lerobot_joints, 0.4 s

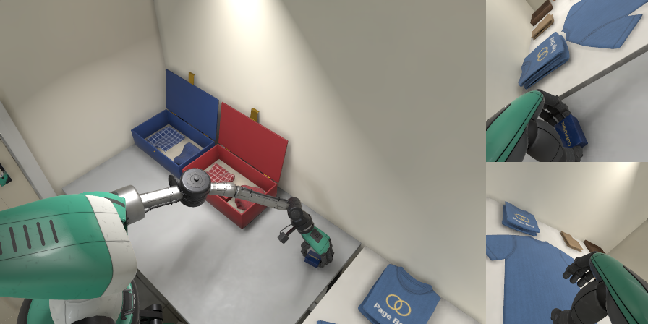R joints 34 104 -39 137 32 -39 76, 475 -319 172, 34 0 -94, 94 0 34, 51, tips 15 14 125, 21 79 126, 4 79 125, -12 79 121, -28 81 110. L joints 88 24 -99 44 117 -43 -40, 691 143 24, 0 0 -100, -68 73 0, 46, tips 16 -15 124, 21 -76 125, 4 -76 125, -13 -75 122, -27 -72 109. Torso joints 226. Base. Camera 324 -446 1205, 14 67 -73, 98 -21 -1
{"right_j1.pos": 34.4, "right_j2.pos": 103.8, "right_j3.pos": -39.0, "right_j4.pos": 136.8, "right_j5.pos": 31.7, "right_j6.pos": -38.7, "right_j7.pos": 75.8, "right_grip.pos": 53, "right_thumb_x.pos": 15.4, "right_thumb_y.pos": 13.7, "right_thumb_z.pos": 124.5, "right_index_x.pos": 21.2, "right_index_y.pos": 79.3, "right_index_z.pos": 125.9, "right_middle_x.pos": 3.7, "right_middle_y.pos": 79.4, "right_middle_z.pos": 125.1, "right_ring_x.pos": -12.2, "right_ring_y.pos": 79.5, "right_ring_z.pos": 121.4, "right_little_x.pos": -27.6, "right_little_y.pos": 81.4, "right_little_z.pos": 109.5, "left_j1.pos": 88.3, "left_j2.pos": 24.0, "left_j3.pos": -99.5, "left_j4.pos": 44.2, "left_j5.pos": 116.9, "left_j6.pos": -42.5, "left_j7.pos": -39.7, "left_grip.pos": 48, "left_thumb_x.pos": 15.6, "left_thumb_y.pos": -14.8, "left_thumb_z.pos": 124.4, "left_index_x.pos": 21.2, "left_index_y.pos": -75.7, "left_index_z.pos": 125.4, "left_middle_x.pos": 4.3, "left_middle_y.pos": -75.8, "left_middle_z.pos": 125.3, "left_ring_x.pos": -12.8, "left_ring_y.pos": -75.5, "left_ring_z.pos": 121.6, "left_little_x.pos": -27.4, "left_little_y.pos": -72.2, "left_little_z.pos": 109.2, "t1.pos": 225.7, "forward.pos": 0.0, "left.pos": 0.0, "turn_left.pos": 0.0}

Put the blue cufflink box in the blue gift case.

{"right_j1.pos": 34.4, "right_j2.pos": 103.8, "right_j3.pos": -39.0, "right_j4.pos": 136.8, "right_j5.pos": 31.7, "right_j6.pos": -38.7, "right_j7.pos": 75.9, "right_grip.pos": 53, "right_thumb_x.pos": 15.5, "right_thumb_y.pos": 13.8, "right_thumb_z.pos": 123.8, "right_index_x.pos": 21.2, "right_index_y.pos": 79.1, "right_index_z.pos": 125.8, "right_middle_x.pos": 3.7, "right_middle_y.pos": 79.4, "right_middle_z.pos": 125.1, "right_ring_x.pos": -12.2, "right_ring_y.pos": 79.6, "right_ring_z.pos": 121.4, "right_little_x.pos": -27.6, "right_little_y.pos": 81.6, "right_little_z.pos": 109.5, "left_j1.pos": 89.1, "left_j2.pos": 25.2, "left_j3.pos": -99.8, "left_j4.pos": 46.6, "left_j5.pos": 116.2, "left_j6.pos": -42.0, "left_j7.pos": -38.4, "left_grip.pos": 33, "left_thumb_x.pos": 14.9, "left_thumb_y.pos": -30.1, "left_thumb_z.pos": 122.3, "left_index_x.pos": 21.0, "left_index_y.pos": -67.5, "left_index_z.pos": 124.3, "left_middle_x.pos": 4.5, "left_middle_y.pos": -70.5, "left_middle_z.pos": 124.3, "left_ring_x.pos": -12.8, "left_ring_y.pos": -72.8, "left_ring_z.pos": 121.1, "left_little_x.pos": -27.4, "left_little_y.pos": -71.9, "left_little_z.pos": 109.2, "t1.pos": 225.7, "forward.pos": 0.0, "left.pos": -0.2, "turn_left.pos": 0.0}
